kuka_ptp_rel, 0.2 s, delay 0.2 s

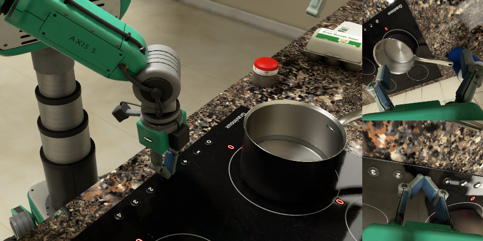R joints 121 -1 43 84 -39 -50 39, 517 -4 24, -3 12 -99, -24 96 12, 0. L joints 149 3 -2 71 -1 -78 -3, 575 328 286, 0 0 -100, 0 100 0, 116. Torso joints 308. Camera 1001 -357 582, -63 50 -59, 60 80 3

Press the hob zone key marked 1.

R: PTP_REL {A1 -0.17, A2 0.01, A3 -0.07, A4 -0.18, A5 0.00, A6 -0.02, A7 -0.15}
L: PTP_REL {A1 -0.14, A2 0.00, A3 0.01, A4 -0.19, A5 0.00, A6 -0.08, A7 0.00}
